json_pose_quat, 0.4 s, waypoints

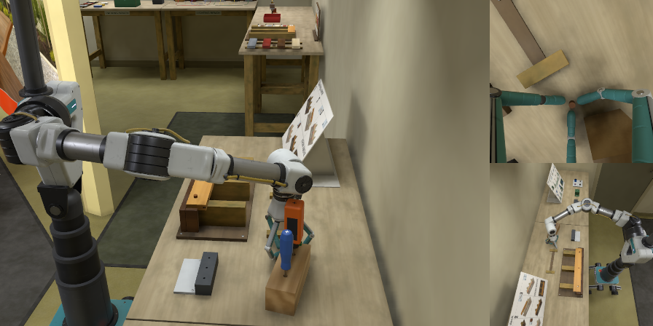R 686 -181 -20, 0 0 -100, 47 -88 0, 23, tips 0 -18 168, 15 9 168, -15 9 167. Base. Camera 639 -1232 815, -5 89 -45, 100 4 -2
{"arm": {"position": [0.686, -0.181, -0.020], "rotation": [0.001, 0.970, 0.244, -0.001], "gripper": 0.023, "thumb": [0.000, -0.018, 0.168], "index": [0.015, 0.009, 0.168], "middle": [-0.015, 0.009, 0.167]}, "base": [0.000, 0.000, 0.000]}

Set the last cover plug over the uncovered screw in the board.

{"arm": {"gripper": 0.008, "thumb": [0.000, -0.010, 0.168], "index": [0.009, 0.005, 0.168], "middle": [-0.009, 0.005, 0.167]}}
